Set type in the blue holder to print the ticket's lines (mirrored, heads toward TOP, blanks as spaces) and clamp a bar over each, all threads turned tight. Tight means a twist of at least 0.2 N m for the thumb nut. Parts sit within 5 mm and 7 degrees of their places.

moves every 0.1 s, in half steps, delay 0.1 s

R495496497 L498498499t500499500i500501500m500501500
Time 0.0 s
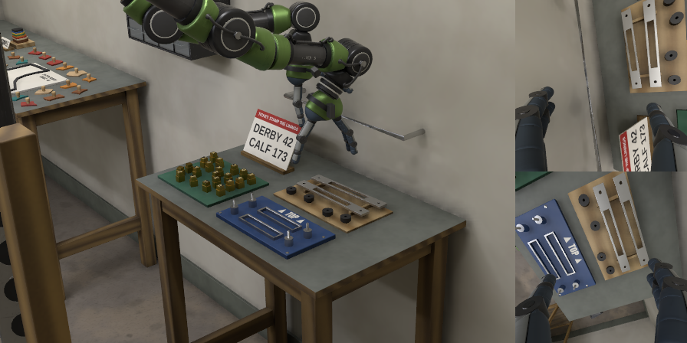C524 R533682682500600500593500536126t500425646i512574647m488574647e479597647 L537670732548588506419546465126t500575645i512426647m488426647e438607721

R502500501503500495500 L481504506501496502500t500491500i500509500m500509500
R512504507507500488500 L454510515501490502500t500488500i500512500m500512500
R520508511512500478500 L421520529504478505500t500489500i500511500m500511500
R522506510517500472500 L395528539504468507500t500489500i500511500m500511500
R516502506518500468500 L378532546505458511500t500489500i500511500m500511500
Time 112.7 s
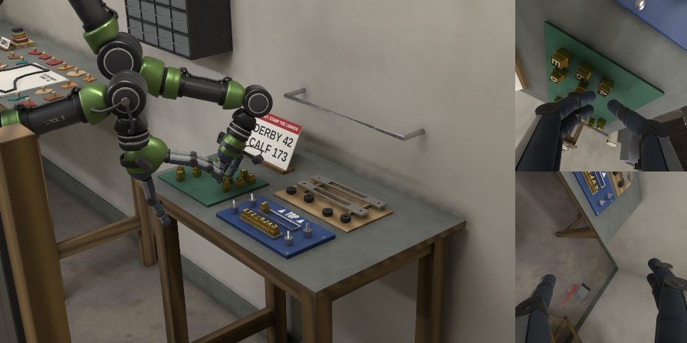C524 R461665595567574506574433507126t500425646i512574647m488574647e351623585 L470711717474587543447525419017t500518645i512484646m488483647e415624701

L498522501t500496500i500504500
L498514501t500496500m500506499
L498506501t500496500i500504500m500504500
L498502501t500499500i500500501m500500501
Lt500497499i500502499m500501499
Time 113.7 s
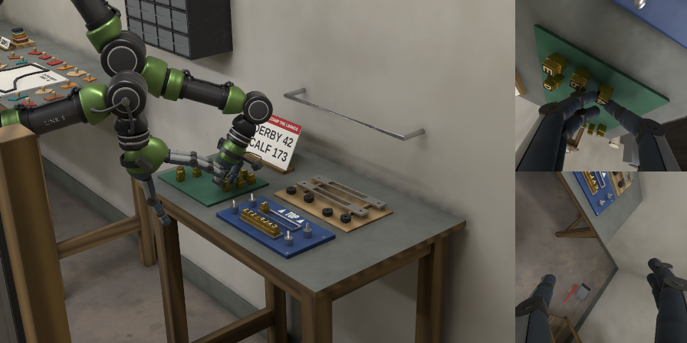C524 R461665595567574506574433507126t500425646i512574647m488574647e351623585 L470714717475587543446525420006t500512644i512486646m488492645e416623701

L498450499499502498500
L494438500501514489500
L491438496503530482500
L496444485505556476500
L504452472507582475500
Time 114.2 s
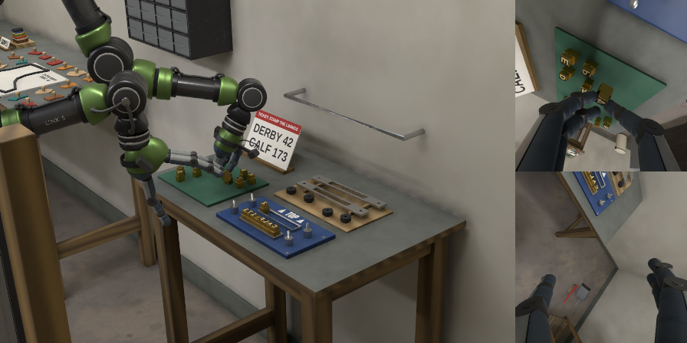C524 R461665595567574506574433507126t500425646i512574647m488574647e351623585 L470704717488588547438530428005t500512645i512486647m488493645e404628700

L518464460510604483500
L527476455512616497500
L536486452513620511500
L540492451513620523500
L546494449514618533500
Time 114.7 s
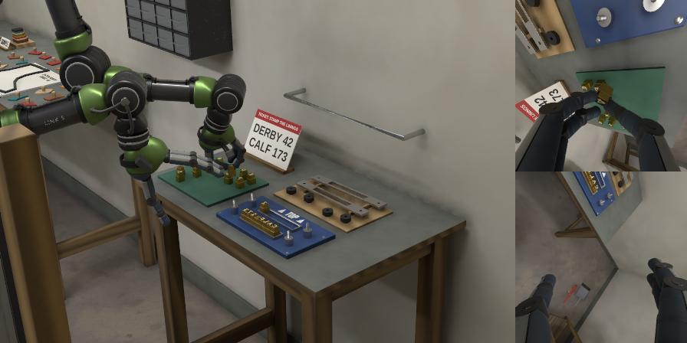C524 R461665595567574506574433507126t500425646i512574647m488574647e351623585 L476699709526585546406534491005t500512645i512486647m488493645e394630696

L549496446512616542500
L550496444510614549500
L554498441507612552500
L548498442501614541500
L544498444493618527500
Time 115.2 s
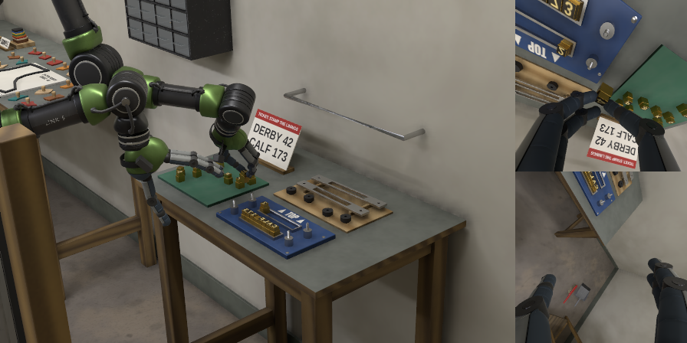C524 R461665595567574506574433507126t500425646i512574647m488574647e351623585 L486699699529591531418507557005t500512645i512486647m488493645e401628693

L536498446485622515500
L535498448482624509500
L536500446478626504500
L540504445477624500500
L540510445479616498500
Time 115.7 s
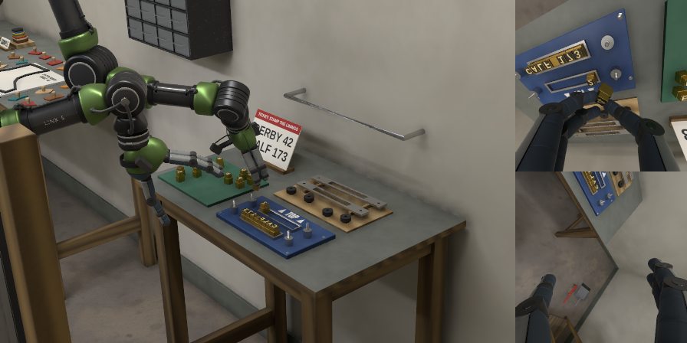C524 R461665595567574506574433507126t500425646i512574647m488574647e351623585 L494699687531595494485511598005t500512645i512486647m488493645e398629693

L538518450480606495500
L527526463484582494500
L515528479488556495500
L504522493493530496500
L499512498495514497500
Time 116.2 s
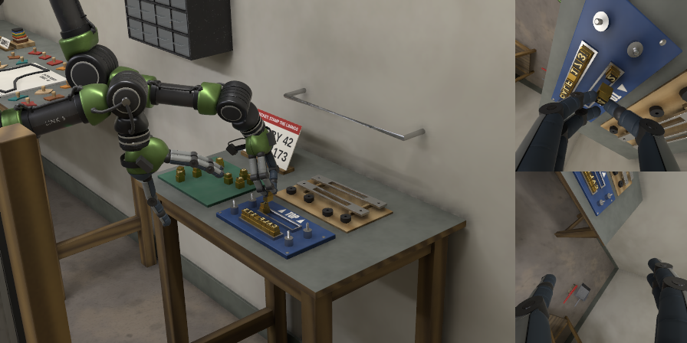C524 R461665595567574506574433507126t500425646i512574647m488574647e351623585 L500704678520592467545521587005t500512645i512486647m488493645e398629695

hold
hold
Lt500497499i500507497
hold
hold
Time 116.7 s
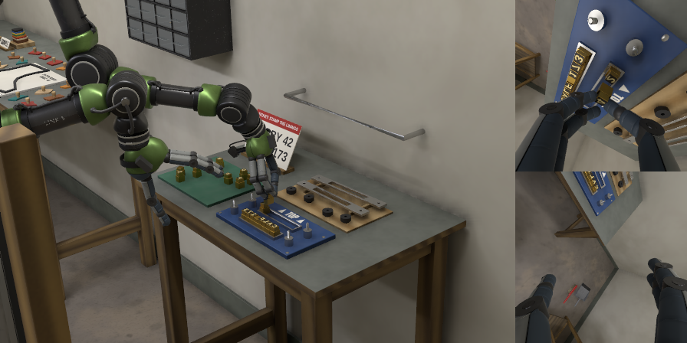C524 R461665595567574506574433507126t500425646i512574647m488574647e351623585 L500705678520592465547522585005t500512645i512487646m488493645e398629695

hold
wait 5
L498500499
L499502496502500499500
L498504494504500499500
L499508496
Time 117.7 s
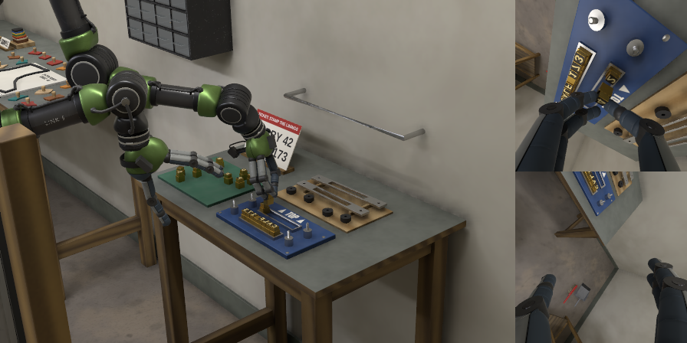C524 R461665595567574506574433507126t500425646i512574647m488574647e351623585 L500705678520592466547522586005t500512645i512487646m488493645e398629695

L499510498
L500512500
L498512501
L498512501
L498512501
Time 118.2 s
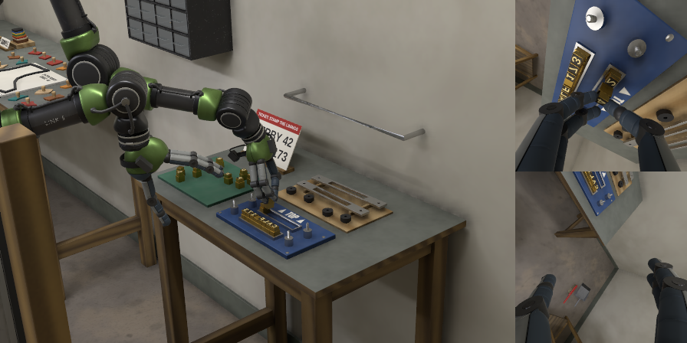C524 R461665595567574506574433507126t500425646i512574647m488574647e351623585 L500708678520592467547521586005t500512645i512487646m488493645e399629695

L498512501
L498512501
L497512503
L497512503
L495514506
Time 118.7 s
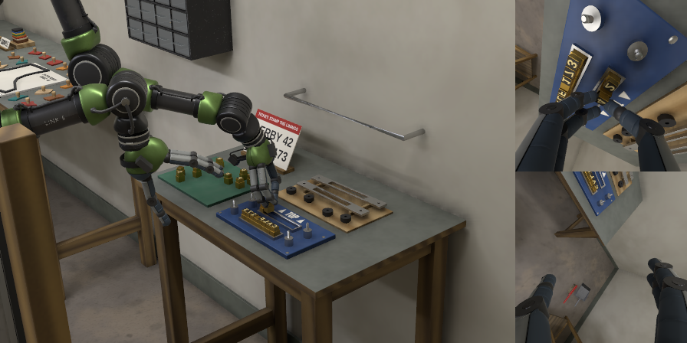C524 R461665595567574506574433507126t500425646i512574647m488574647e351623585 L500710678520592467547521586005t500512645i512487646m488493645e400629695

L495512504
L495510504
Lt500498499i500503499
Lt500501500i500501500
L498498501t500502500i500498500m500498500
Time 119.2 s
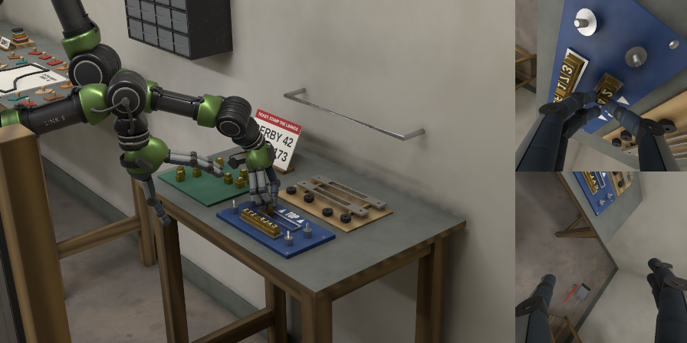C524 R461665595567574506574433507126t500425646i512574647m488574647e351623585 L500713678520592467547521586006t500513645i512486646m488493645e400629695

L498496501t500503500i500497500m500497500
Lt500503500i500497500m500496500
hold
Lm500495501
Lt500501500m500495501
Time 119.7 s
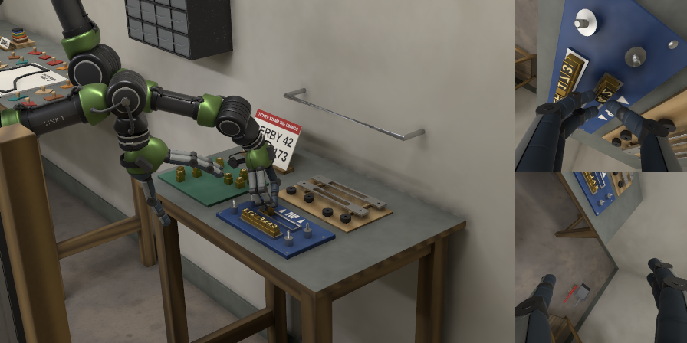C524 R461665595567574506574433507126t500425646i512574647m488574647e351623585 L500712678520592467547520586013t500517645i512483647m488489645e400629695

Lt500501500m500495501
L498486501500498500500m500496501
L497460503500496500500
L479446521502484499500
L452446549505466496500
